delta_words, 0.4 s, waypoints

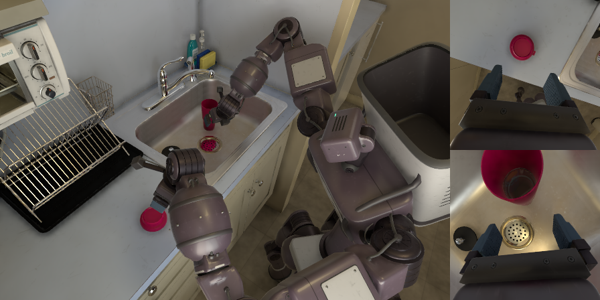R 17 881 1042, -24 84 49, 90 0 43, 94. L -120 688 493, -34 92 17, 39 -3 92, 77. Camera 1764, 4 72 70, 100 -6 0

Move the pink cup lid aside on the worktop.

R right 0 tipaway 0 L left 35 down 67 away 14 tipnear 2 ccw 4 tipright 3
